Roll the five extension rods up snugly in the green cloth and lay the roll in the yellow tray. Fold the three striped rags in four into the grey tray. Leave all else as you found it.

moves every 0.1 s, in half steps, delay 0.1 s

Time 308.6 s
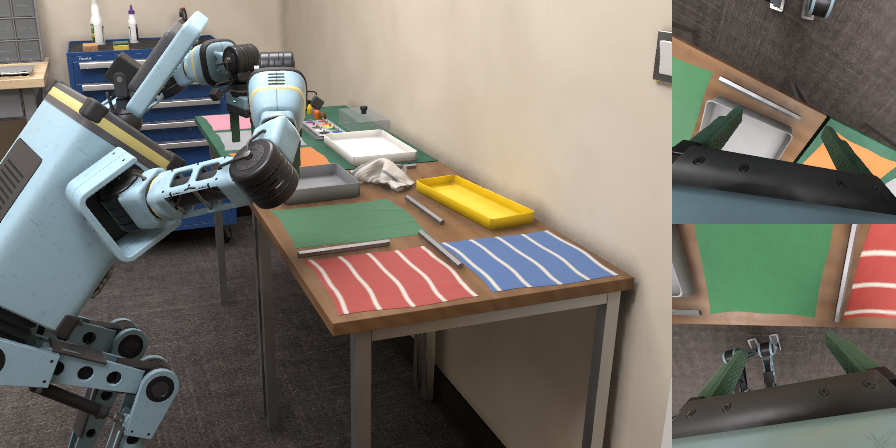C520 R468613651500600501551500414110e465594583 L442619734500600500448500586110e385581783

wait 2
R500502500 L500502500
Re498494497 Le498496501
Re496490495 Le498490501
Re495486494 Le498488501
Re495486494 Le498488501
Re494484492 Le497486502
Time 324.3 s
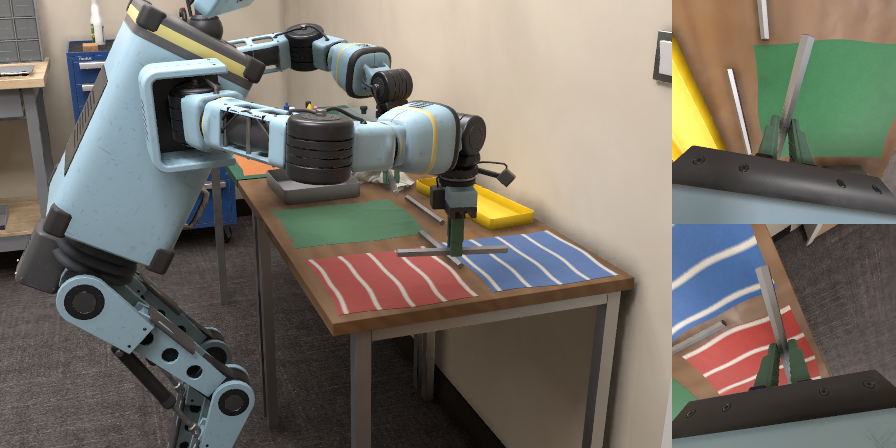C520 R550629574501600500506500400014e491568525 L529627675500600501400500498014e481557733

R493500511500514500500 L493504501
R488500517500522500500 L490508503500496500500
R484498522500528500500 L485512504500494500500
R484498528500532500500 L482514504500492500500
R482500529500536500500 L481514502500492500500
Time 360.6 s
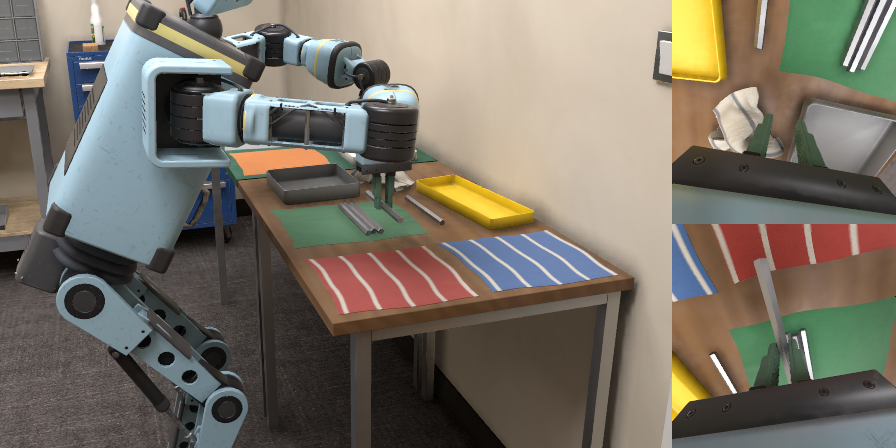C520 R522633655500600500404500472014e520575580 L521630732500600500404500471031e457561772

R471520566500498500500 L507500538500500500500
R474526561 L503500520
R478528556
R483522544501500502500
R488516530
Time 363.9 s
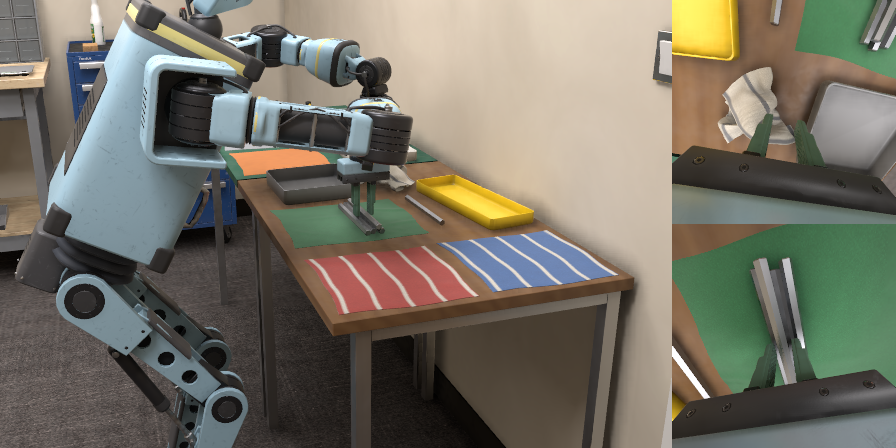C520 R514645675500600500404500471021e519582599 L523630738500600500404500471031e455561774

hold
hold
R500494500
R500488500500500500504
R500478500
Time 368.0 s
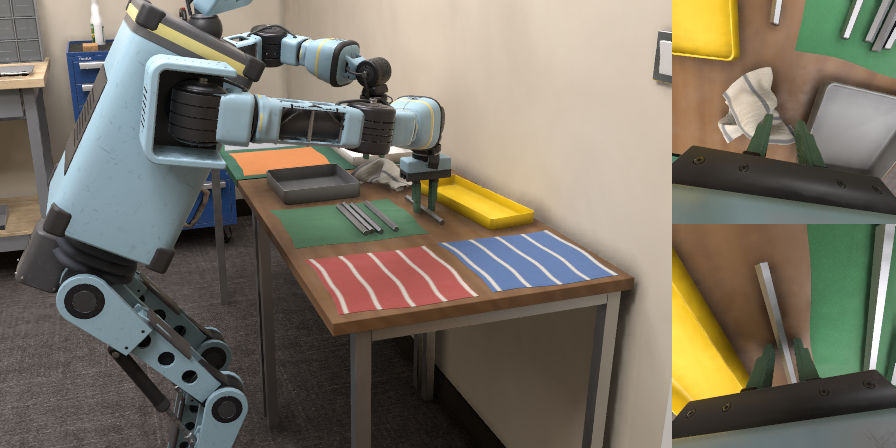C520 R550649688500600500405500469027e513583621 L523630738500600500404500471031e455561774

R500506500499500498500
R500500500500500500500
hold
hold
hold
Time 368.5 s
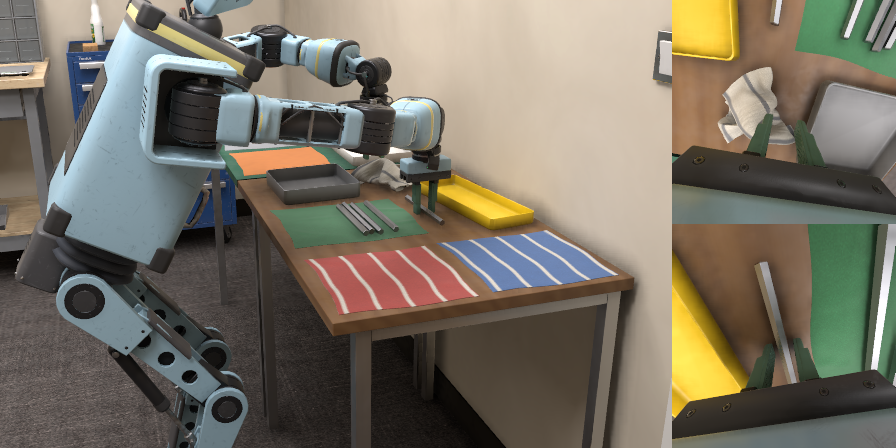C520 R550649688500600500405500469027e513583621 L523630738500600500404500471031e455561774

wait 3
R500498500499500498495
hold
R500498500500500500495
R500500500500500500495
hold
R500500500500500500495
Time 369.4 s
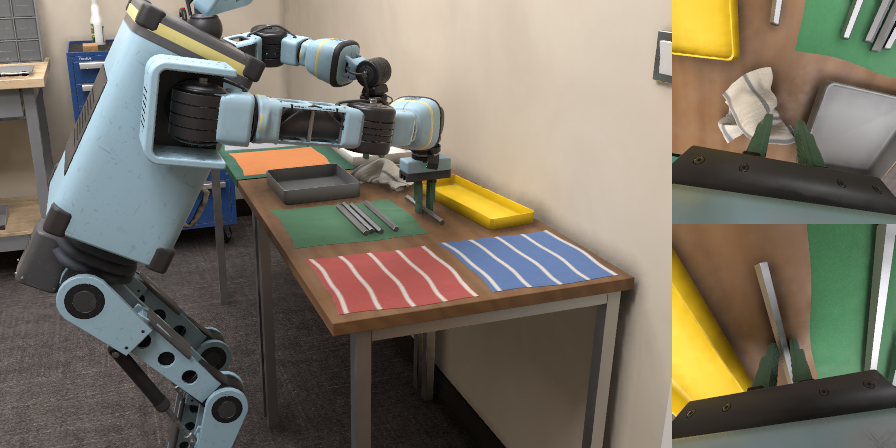C520 R550649688500600500405500469017e513583621 L523630738500600500404500471031e455561774

hold
R500500500500500500496
hold
R500500500500500500496
R500500500500500500505
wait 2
R500488500
R500476500
R496474498
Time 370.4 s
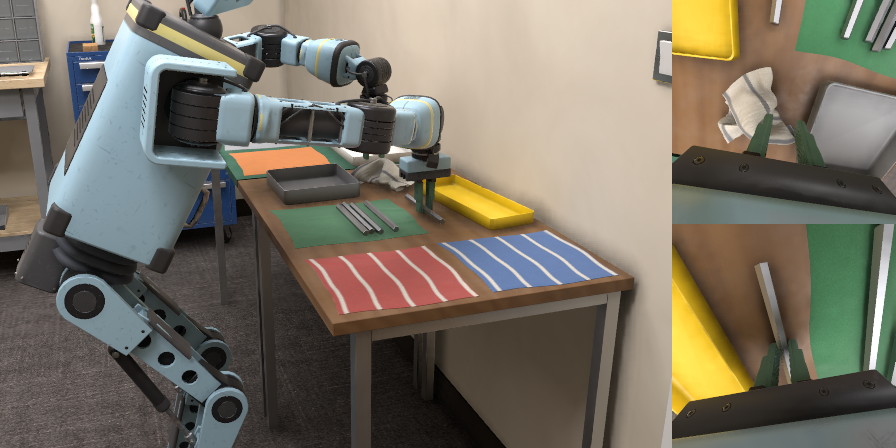C520 R550646688501600500405501469014e514582621 L523630738500600500404500471031e455561774

R486478495
R464484490501500502500
R445488482501502502500
R437496478
R440502479
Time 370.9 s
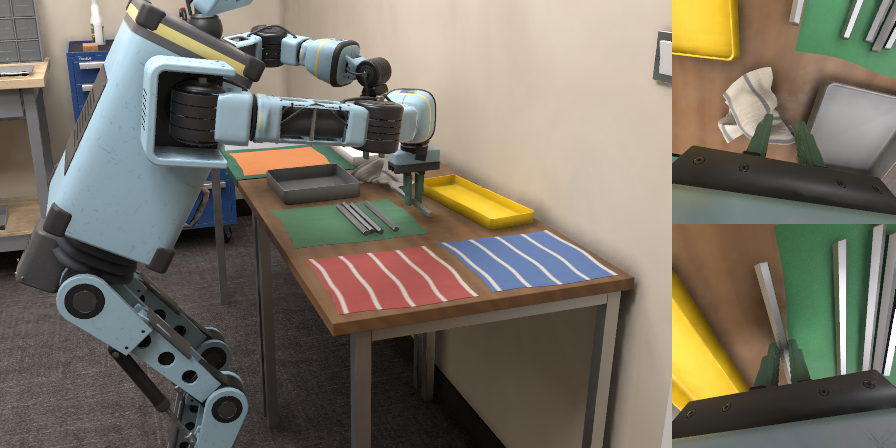C520 R540643684501600501405501470014e517580611 L523630738500600500404500471031e455561774

R447512481
R458518485
R473522491
R486520495
R494512499
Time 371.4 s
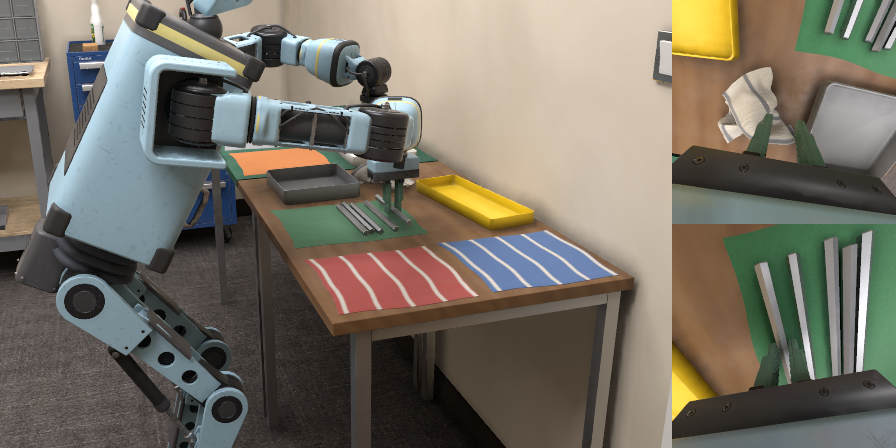C520 R531647681500600500405500470014e518583605 L523630738500600500404500471031e455561774

hold
hold
R497498500
R494500499
R490500497
R489500496
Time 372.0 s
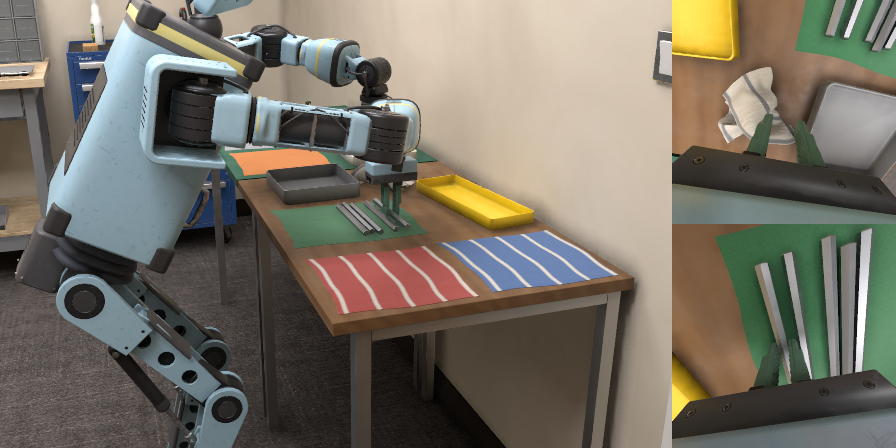C520 R530648681500600500405500470014e518583605 L523630738500600500404500471031e455561774

R486500495
R486500495
R486500495
R486500495
R490500497
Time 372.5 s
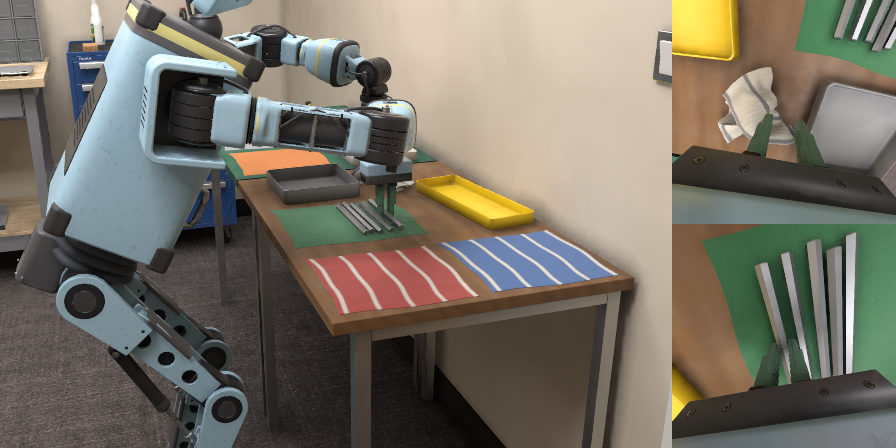C520 R526648680500600500405500470014e518583603 L523630738500600500404500471031e455561774

R493500498
hold
hold
hold
hold
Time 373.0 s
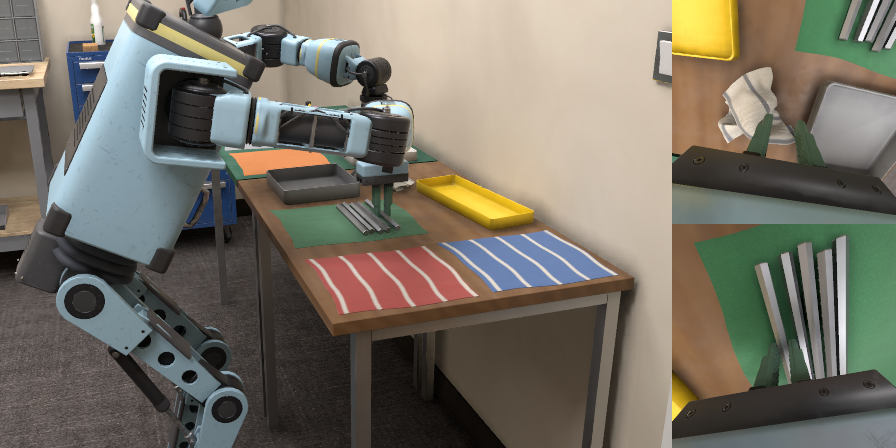C520 R525648679500600500405500470014e518584603 L523630738500600500404500471031e455561774

R500502500
R500504500
R500506500
R500500500
hold
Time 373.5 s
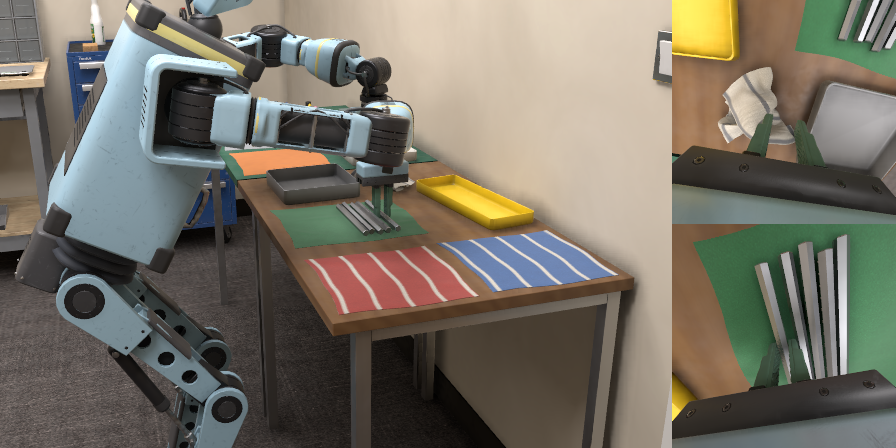C520 R525648679500600500405500470014e518584603 L523630738500600500404500471031e455561774

hold
hold
hold
hold
R500500500500500500510
R500500500500500500504
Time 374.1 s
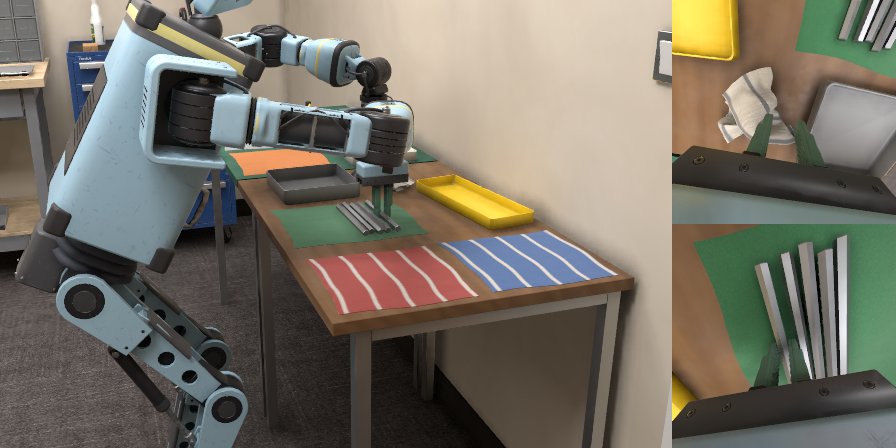C520 R525648679500600500405500470014e518584603 L523630738500600500404500471031e455561774

hold
hold
hold
hold
hold
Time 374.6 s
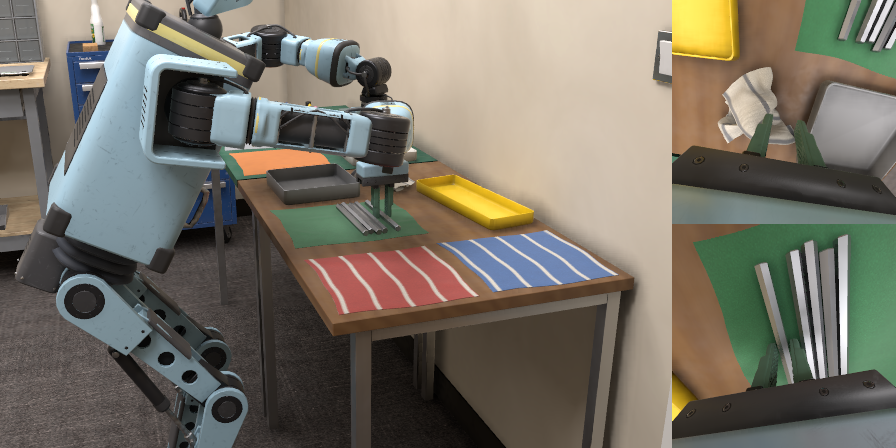C520 R525648679500600500405500470018e518584603 L523630738500600500404500471031e455561774

R500490500
R500478500
R500470500
R500470497500500500506
R506476488 L503500490
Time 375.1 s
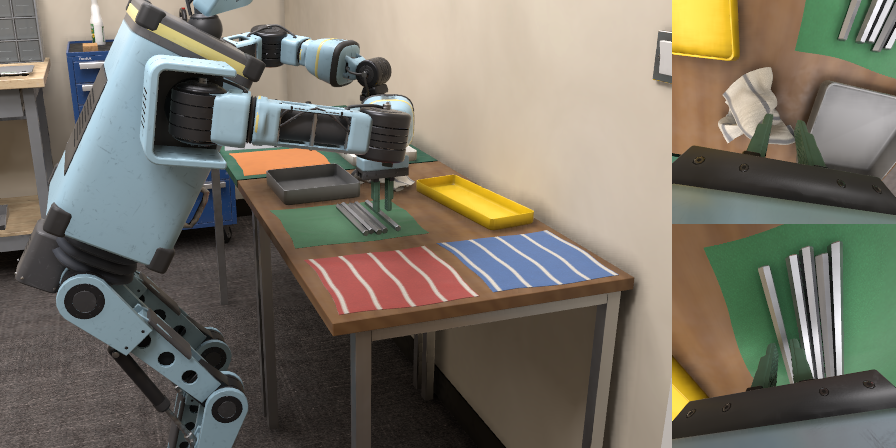C520 R525643679500600500405500470018e519581602 L523630738500600500404500471031e455561774

R514482476500500500511 L505500481
R525488460 L507502469
R532490450500500500505 L507504464
R535494447 L509508457
R535496450 L510510454
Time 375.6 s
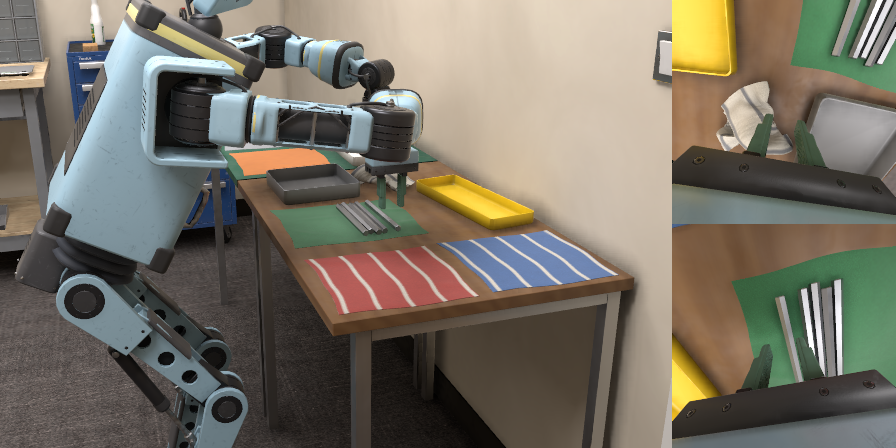C520 R532639669500600500405501470034e520579592 L524630730500600500404500471031e460562770

R533502454 L508512455
R532508460498502501500 L507512457
R530514467 L505518458
R526518472 L505522461
R521516478 L502528463
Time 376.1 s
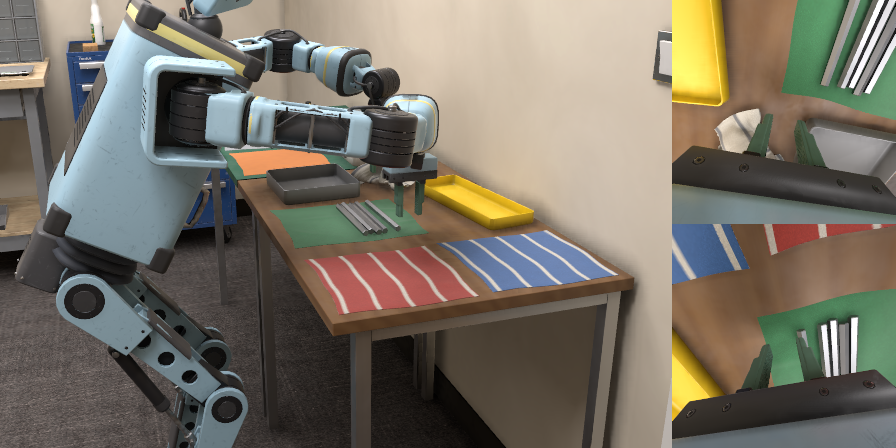C520 R540642659500600500404500471034e520580585 L526635719500600501404500471031e465564763

R516512485 L502532463500500500503
L500536467
R503502498 L499534473
L498528478
L499520486e507504489
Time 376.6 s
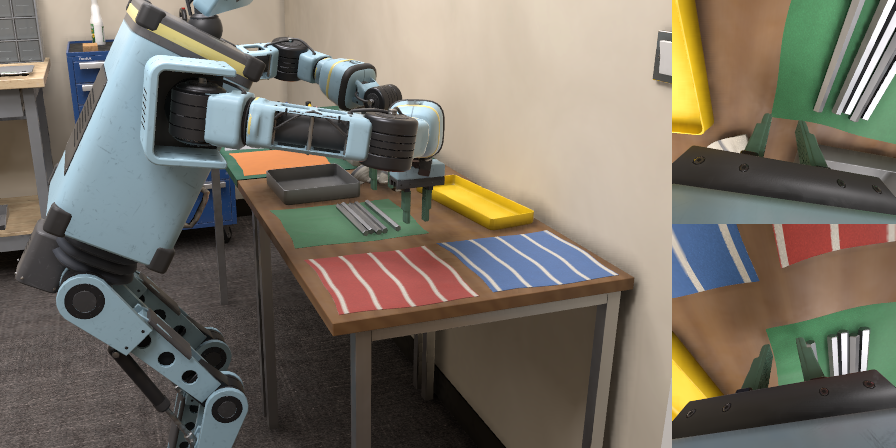C520 R542643657500600500404500471034e520580583 L526643711500600501404500471034e469569759

L499510493499500498500
hold
hold
hold
R499510498 L500508500
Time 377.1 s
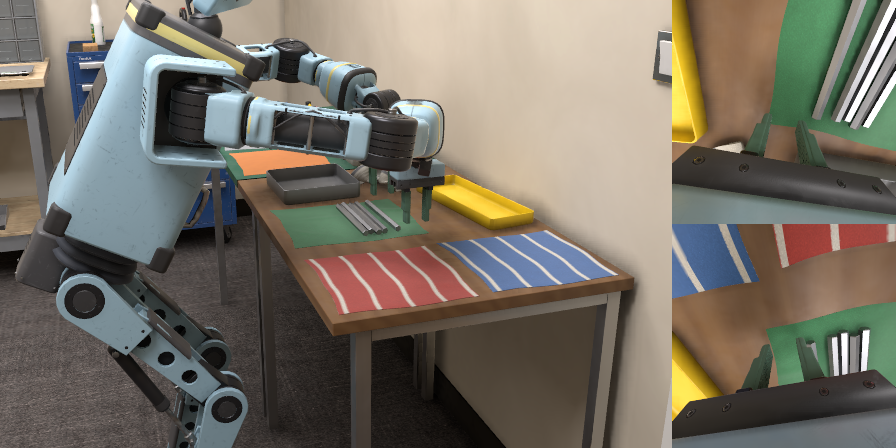C520 R542643657500600500404500471034e520580583 L526645710500600500404500471034e470569758

R499518496500500500497 L500518500500500500497
R498524494 L500522500
R501520494 L500520500
R499512496 L499512498
L500504500
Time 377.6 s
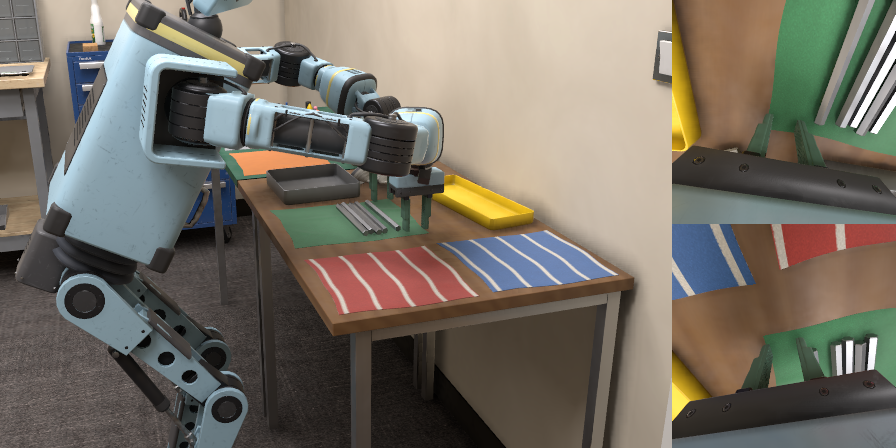C520 R542648655500600500404500471031e519582583 L526649710500600500404500471031e470571758

L500500500
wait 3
R500502500
R500504500 L500504500
R500508500 L500506500
R500508500 L500508500
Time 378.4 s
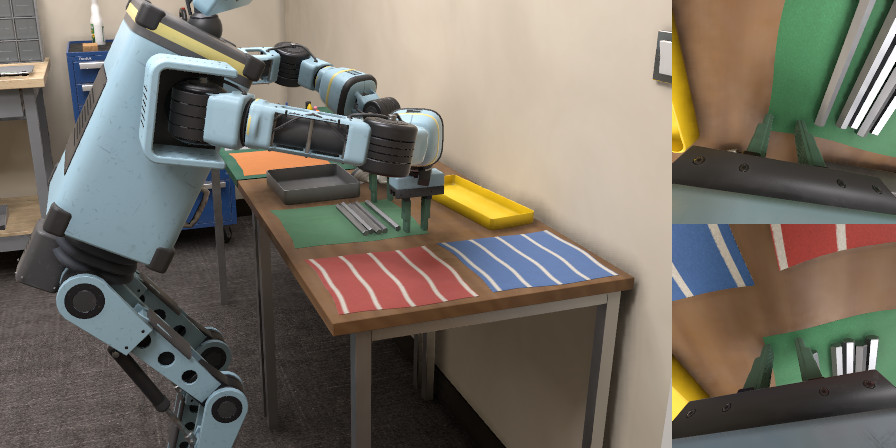C520 R542648655500600500404500471031e519583583 L526650710500600500404500471031e470571758

R500508500 L500508500
L500508500500500503500
R498508501501500502495 L500508500500500503494
R497508500 L497508500500500500500
R495508497500500500494 L494508499500500500494
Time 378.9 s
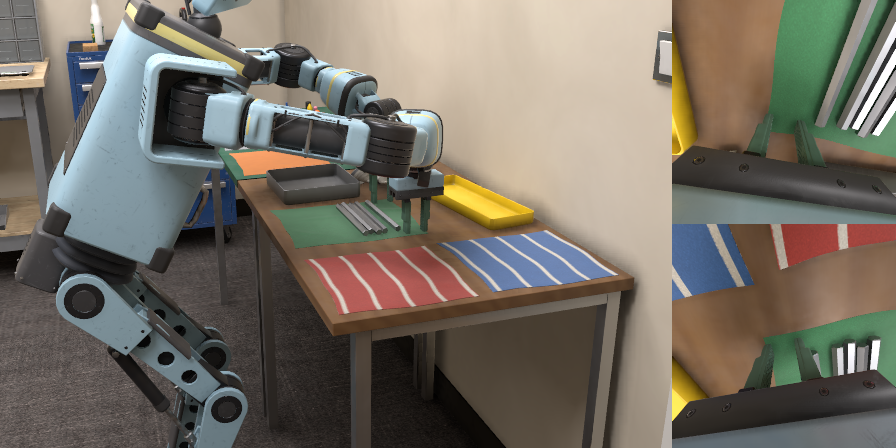C520 R542649655500600501404500471026e519583582 L526650710500600500404500471026e470572757

R493508498 L492508499
R493506498498500501495 L494506499500500500495
R493506498 L493506498
R493508498500500500495 L494508499500500500495
R493506498 L492508499
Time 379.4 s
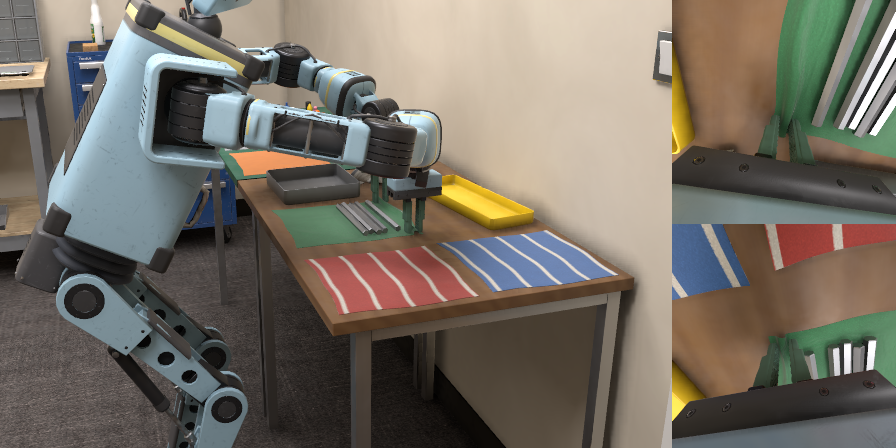C520 R540649655500600500404500471011e519583581 L525650709500600500404500471011e470571758

R493506498498500501497 L493506501500500500497
R495508497 L492508499
R495508497 L494508499
R492506496 L493506498
L494508499
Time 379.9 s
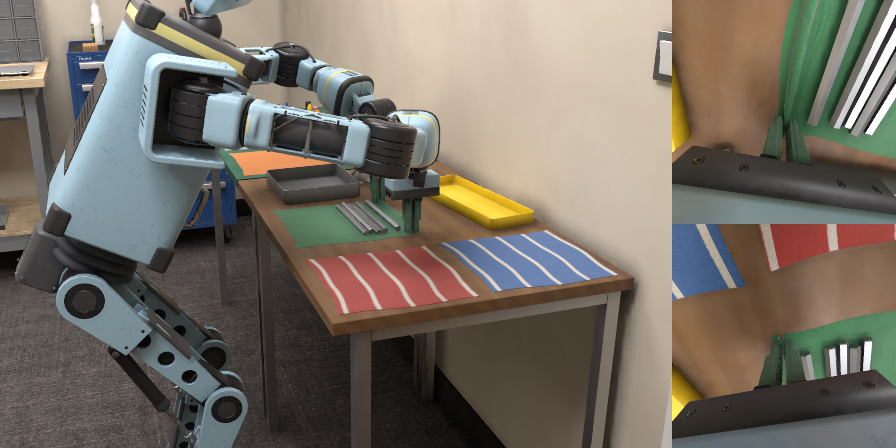C520 R539649655500600500404500471007e519583581 L523650709501600500404500471008e469571759

R496508498
L496506501
hold
L497508500
hold
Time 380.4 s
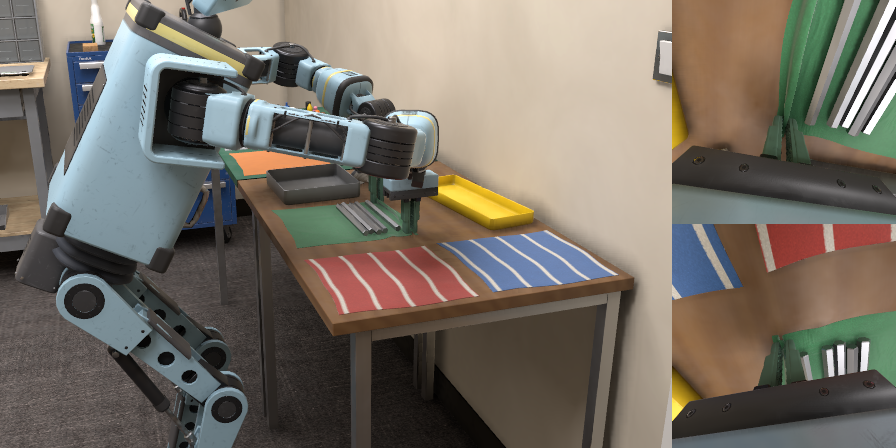C520 R539649655501600500404501471007e519583581 L523650709501600500404500471008e469571759

hold
R498500497502500499500 L496500501500500500500
R495492497502500496500 L492494499502500496500
R495484497502502493500 L490486497502500493500
R495482497503500490495 L489480496503500490500
R493482498504500489500 L490482497504500489500
R492484499503500488500 L490486497506500488500
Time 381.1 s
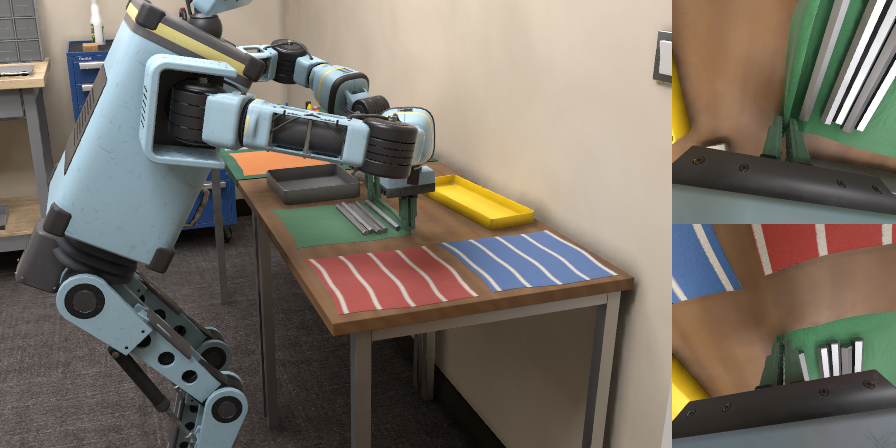C520 R537646654506600502404507471002e519581577 L521647708506600502404506471008e467568761

R490488497505500486500 L490488497505500486500
R490490497505500486500 L490490497503500488500
R489492496503500488500 L490492497503500488500
R489494496503500488500 L490492497505500486500
R488494497505500486500 L488494497505500486500
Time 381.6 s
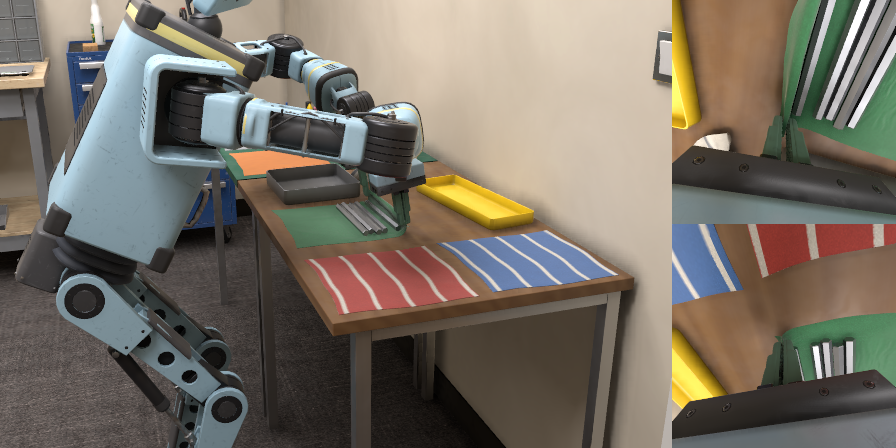C520 R535643653518598506406519472002e518580573 L518644707518598506406519472008e465566764

R488494497505500486500 L486494495505500486500
R486496495503500485500 L486496495505500486500
R486496495503500488500 L486496495505500486500
R485496497503500488500 L485496497503500488500
R486496495505500486500 L485496497503500488500
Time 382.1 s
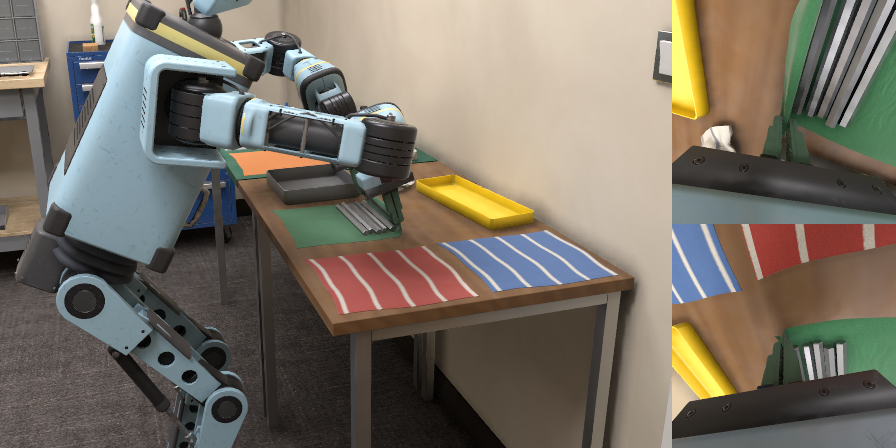C520 R531641652531595509409532473002e518580570 L515642706531595510409532473008e464565766

R486498495505500486500 L488498497505500486500e500494500
R486500495505500486500 L488500497505500486500
R486502495505500486500 L486500495505500486500
R486500495503500485500 L486500495505500486500
R486500495502500486500 L486502495503500488500
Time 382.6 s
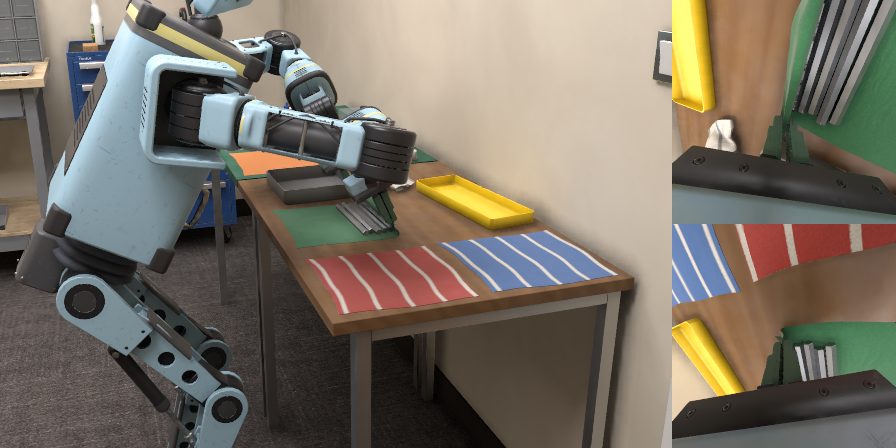C520 R528641651543589513414545475002e517582568 L511642705543590513414544474008e463565766

R488500497503500488500e500502500 L485502497503500488500
R488502497505500486500e500502500 L486502498505498486500
R486500495505500486500 L488502497505498486500
R486502495505500486500 L486502495505500486500
R486502495505500486500 L486502495505500486500
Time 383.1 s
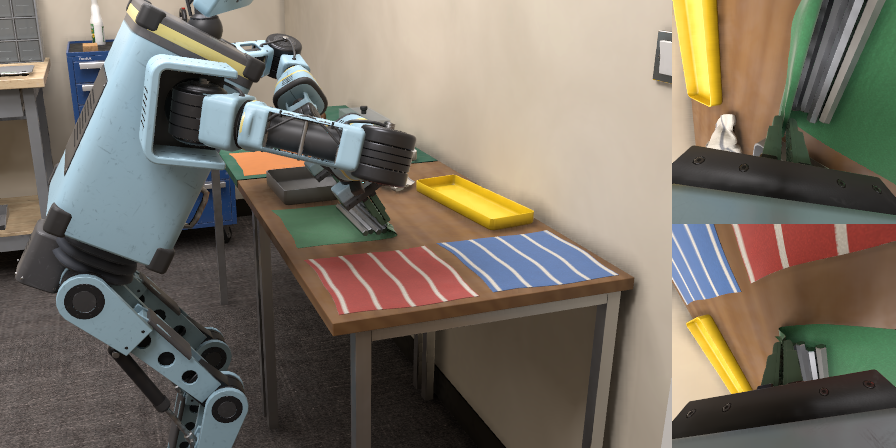C520 R524641650554583516421556476002e517584568 L507642704553583517421556476008e464568765

R486504495503500488500 L486502495505500486500
R486502495503500488500 L486502495505500486500
R486504495505500486500 L485504497505500486500
R485502497503500485500 L485504497503500488500
R485502497503500485500 L486502495503500488500
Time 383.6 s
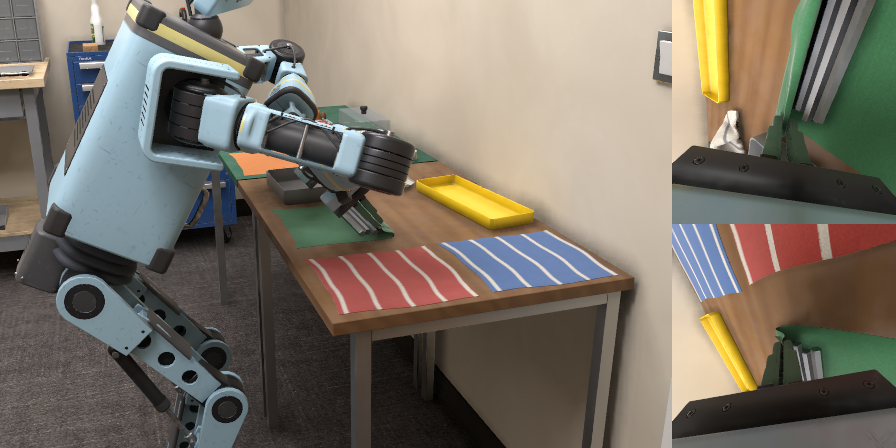C520 R520642649563575520428566479002e516588569 L504643703563575520428566478008e466572763

R485502497505500486500e500510510 L486502495505500486500e510512484
R485504497504500489500e509484521 L486502495505500486500e510510484
R488502497504500489500e518456536 L488504497504500489500
R490502497501500492500e519448541 L490504497502500493500
R495502497501502494500e514458534 L492502499501500494500
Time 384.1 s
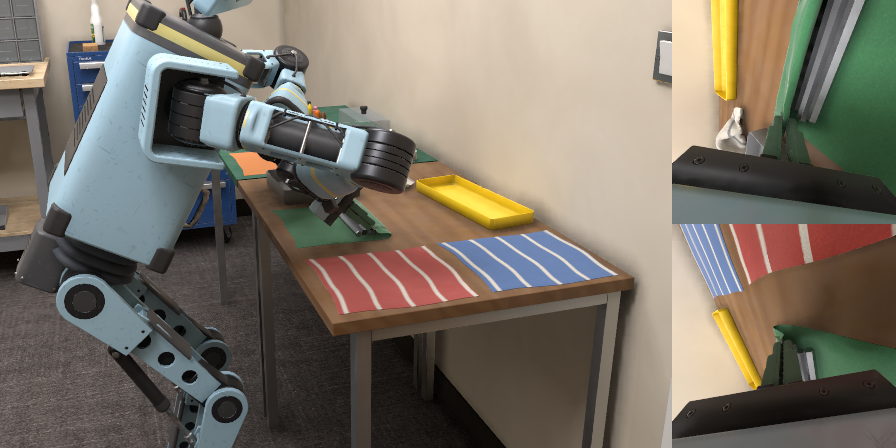C520 R516642648572566522437575481002e519582575 L500644702571567522436575481008e468576760

R498500497e509474518
hold
hold
hold
L500500500
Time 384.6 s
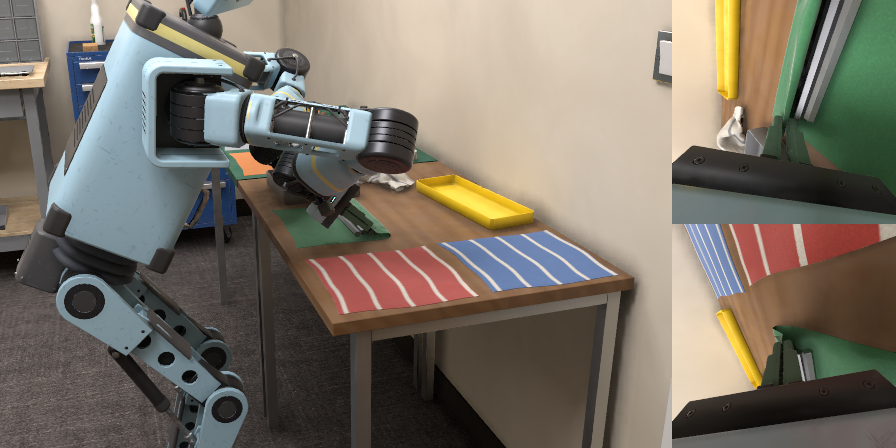C520 R516642648573565522438576482002e519579578 L499644702573565522438576481008e468576760

R500500500500500500520 L500500500500500500514
R506494501 L506494501
R510488503500500500538 L510488503500500500525
R514484505 L512484503
R512484503 L511486504
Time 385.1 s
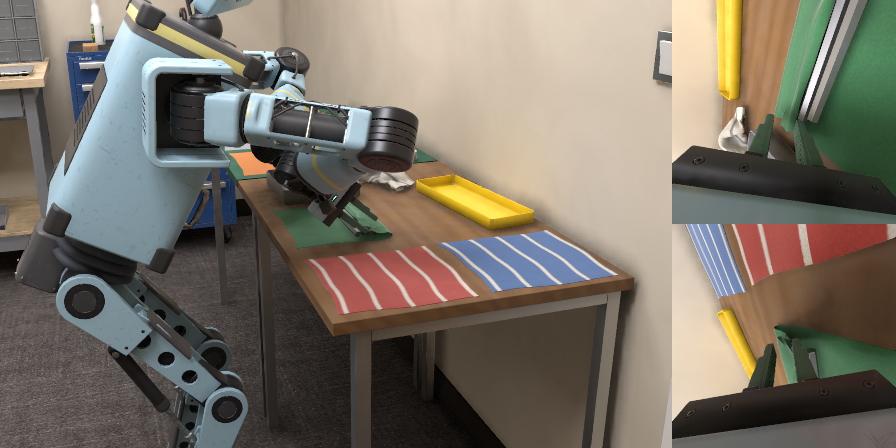C520 R517641648573565522438576482038e520577577 L501642702573565522438576481040e468574760

R507490502 L508492504
hold
hold
hold
hold
R492490496 L490488497
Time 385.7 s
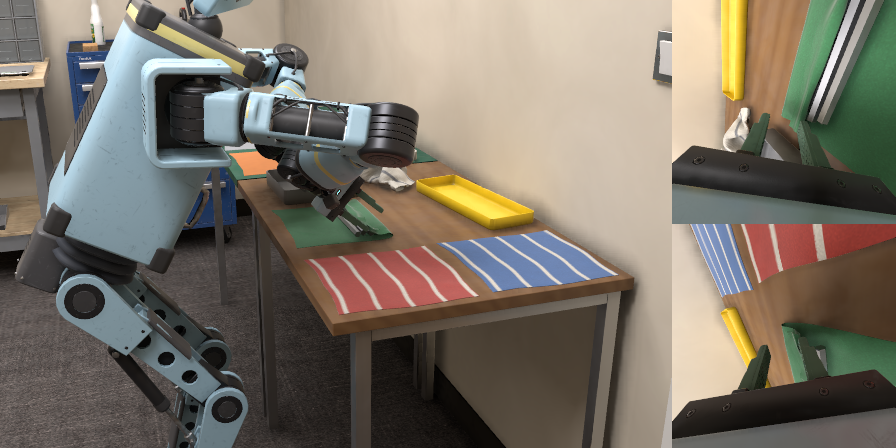C520 R518639648573565522438576482040e520576577 L502640703573565522438576481040e467573761

R485478494498500504508 L483476495499500506508
R488472497494500515500 L486470495497500515500
R493474501491498525510 L493474495493500523516
R494484505493498533500 L497486492488502530500
R495498507496498537509e496470475 L498498491484502535509
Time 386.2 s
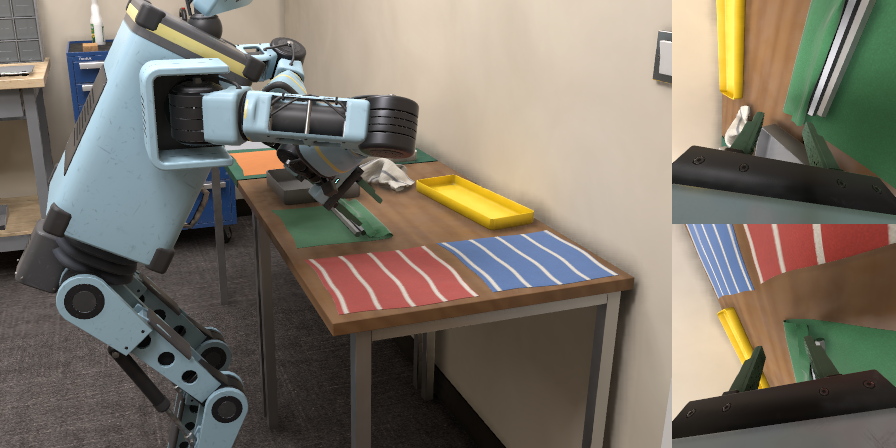C520 R516633648564575520429567478057e519570573 L499635701564574519429567478057e465567764

R496504508497496538500 L501504492482502535500
R496506508497496538509 L503506490482504535509e480484523
R497506510498498540500 L504508489480504533500e484488515
R501508512498498540508 L507506487480504533509e489492511
R501510514500496538500 L507508487480504533500
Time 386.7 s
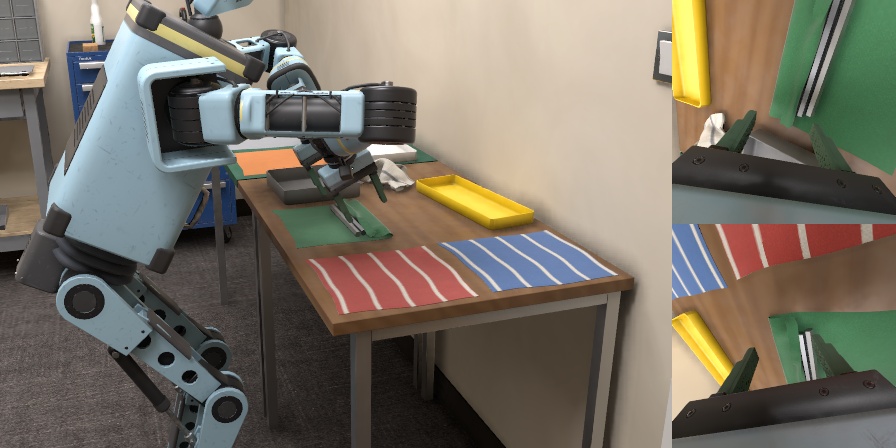C520 R515634650533593518410537475082e518565568 L500636699537593503411537472082e460564769

R501512514500496538508 L509510488480504533507
R503512513497496535500 L510512487483502531500
R505512513498498530503 L510512490485502527503
R504510512499498524500 L507510489486502521500
R502508509499498518500 L507508492490502516500
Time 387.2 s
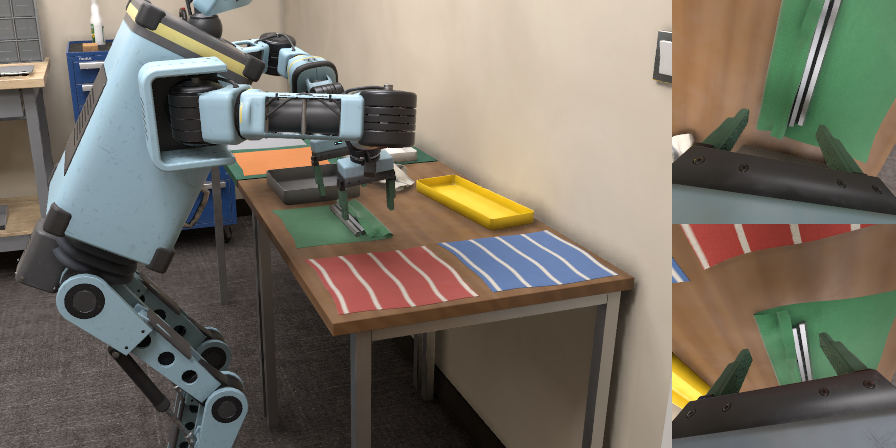C520 R516638654502599517404507472094e519568569 L503639695510599487405506471094e461567769

R501504504500500510500
hold
hold
hold
hold
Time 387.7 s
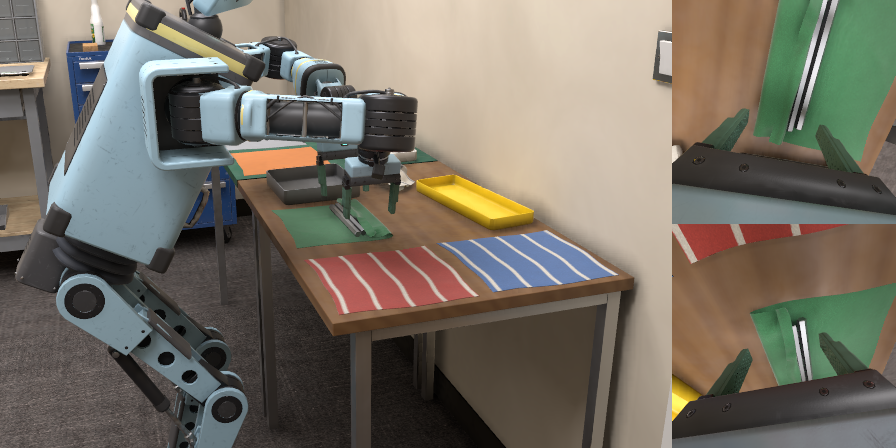C520 R516638655495598517404500471094e519569570 L503639694505598483404500471094e461568768

R503500500 L503500500 B499500500
R506500501 L507500502 B497500500
R508500504 L508500504 B495500500
R511500504 L511500504 B494500500
R517500505 L517500505 B492500500
R519500505 L519500505 B490499500
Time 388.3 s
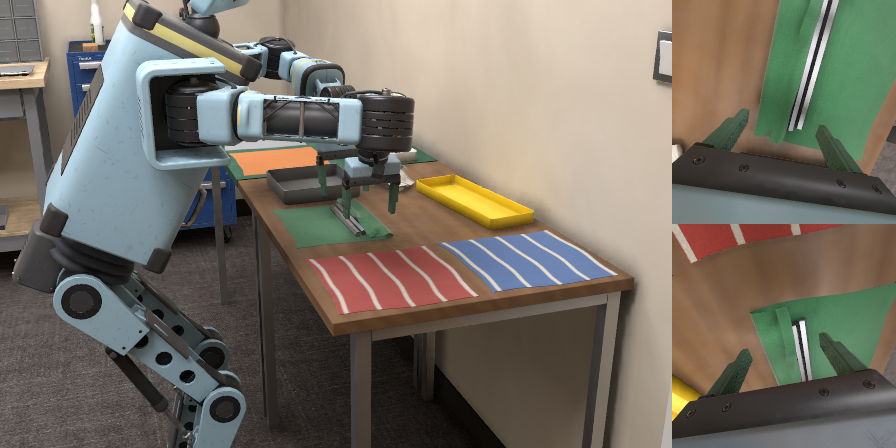C520 R516638655495598517404500471094e516570570 L503639695505598483404501471094e459568767

R521500507 L521500507 B489499500
R523500507 L523500507 B487499501
R526500507 L527500509 B486500501
R527500509 L527500509 B485500500
R530500509 L529500508e508494491 B485499500
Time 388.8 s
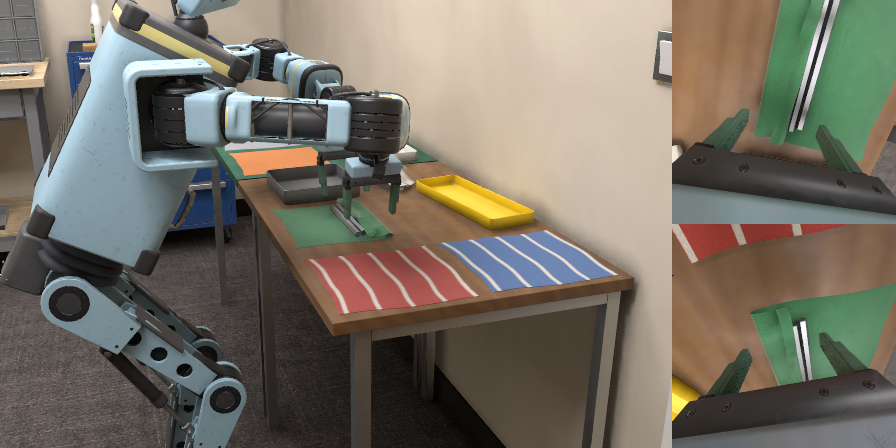C520 R516638655495598517404500471094e510570570 L503639695505598484404500471094e454569763

R530500509 L530500509 B484499500
R530500509 L533498510 B484499501
R531500511e504494518 L531498511 B484500501
R531500511 L530500509 B484500500
R530500509 L530500509 B484499500
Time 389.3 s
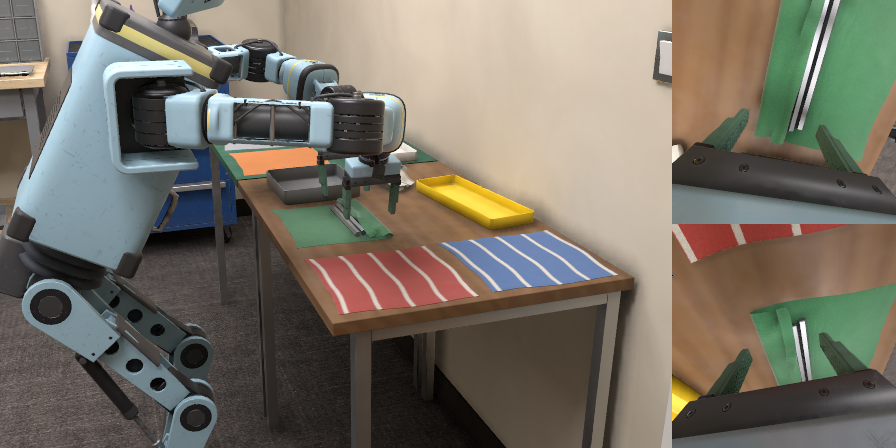C520 R516638655495598517404500471094e503570572 L503639695505598484404500471094e448569758

R529500508 L529500508 B485499500
R528500506 L527500509 B485499500
R525500509 L525500509 B486500500
R520500510 L523500507 B488500501
R521500507 L521500507 B490500501
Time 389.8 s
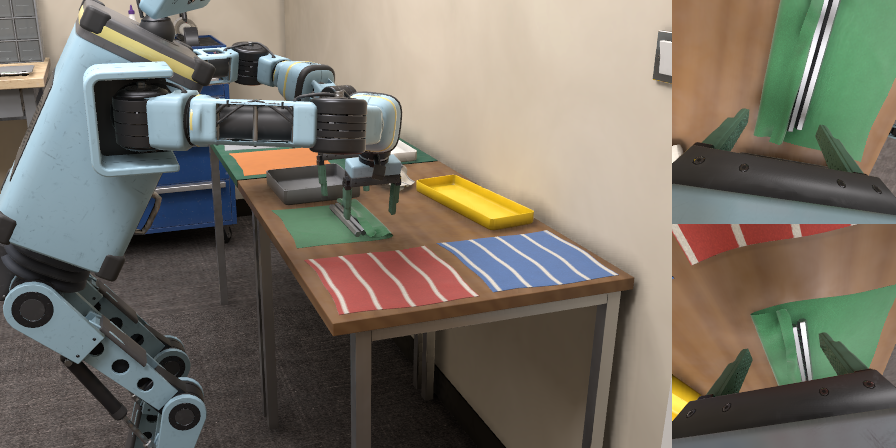C520 R516638655495598517404500471094e496571573 L503639694506598484404501471094e443570753

R519502505 L518502506 B491499500
R515500503 L514502505 B493499500
R510500503 L510500503 B494500500
R507500502 L508500501
L504500502 B498500500
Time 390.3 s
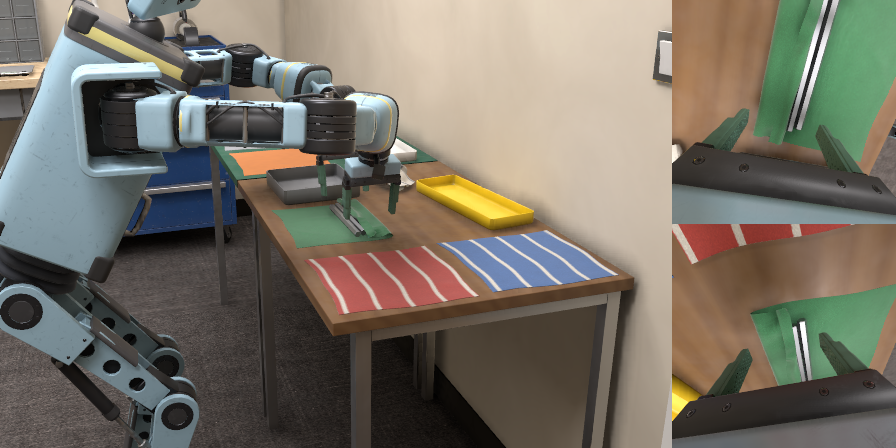C520 R516638655495598517404500471094e493571574 L503639694506598484404501471094e440570750

R503500500
hold
hold
hold
R498516501500500500497 L500516500
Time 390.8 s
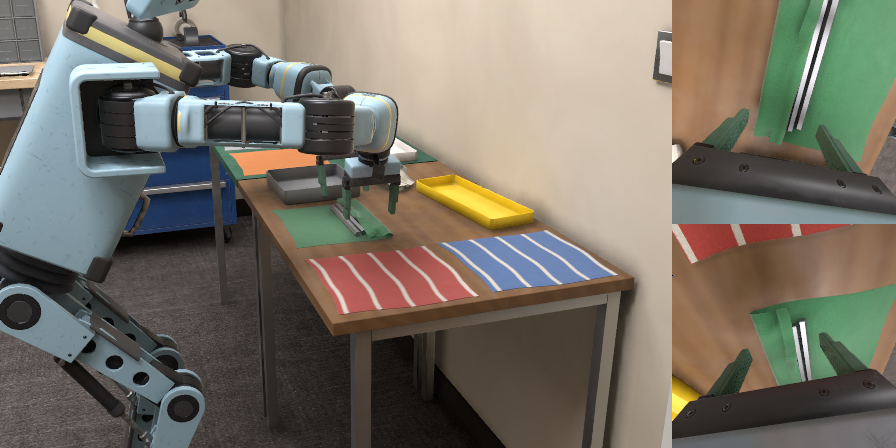C520 R516638655495598517404500471094e493571574 L503639694506598484404501471094e440570750

R498532501 L500534500500500500496
R497542500 L498542501
R498536501 L501538502
R498522501 L500524500
L500508500
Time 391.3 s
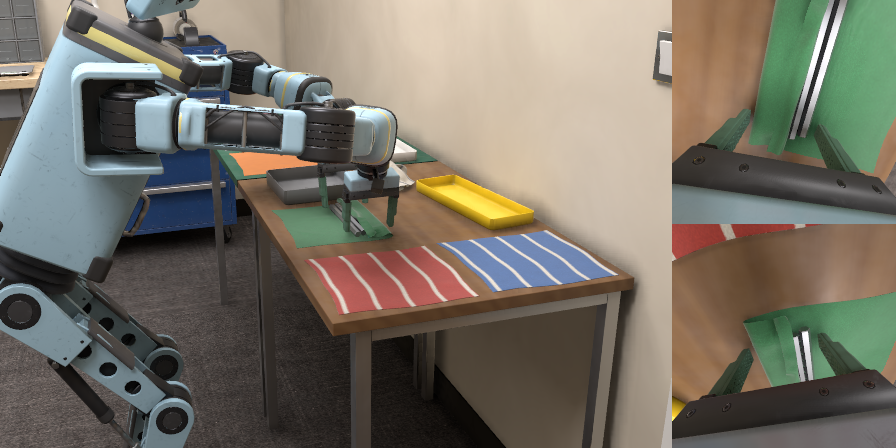C520 R516647655495598517404500471091e493576575 L503648695505598484404500471090e440575749

hold
hold
R500500500 L500500500
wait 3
R500502500 L500502500
R500504500
R500506500498502501500 L500504500
R500506500 L500506500
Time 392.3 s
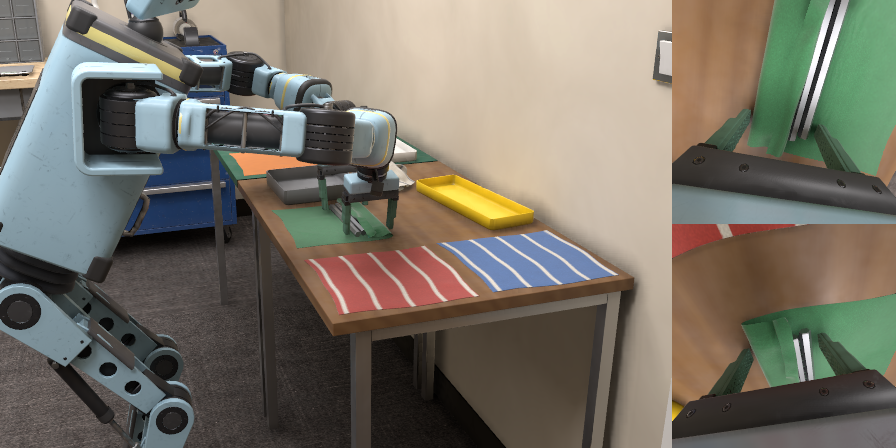C520 R516647655495598517404500471091e493576575 L503648695506598484404501471090e440575749

R500506500 L500508500500502503500
R499506498 L500506500
R499506498 L502504499
R500500500 L500500500
hold
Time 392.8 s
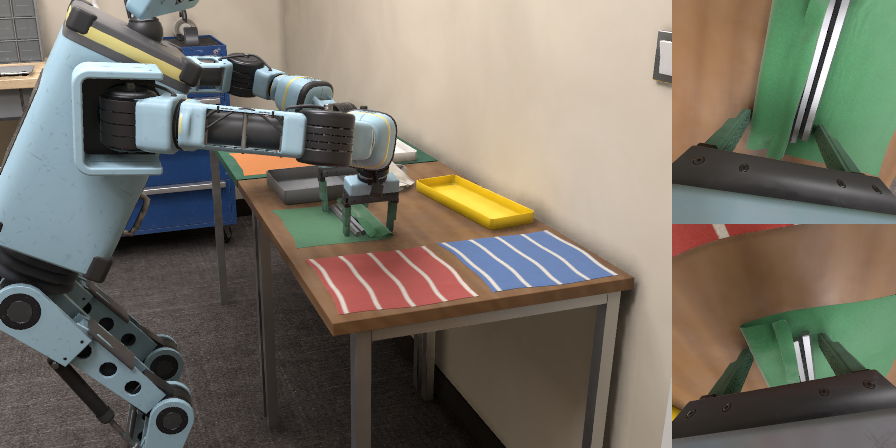C520 R515648655495599516404499472091e493576575 L503650695504599483404499472090e441576748

hold
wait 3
R500498500502500499497 L502498499499498498497
R501498502
R503498500500500500497 L504498499500498497497
R503500500 L504500502502500499500
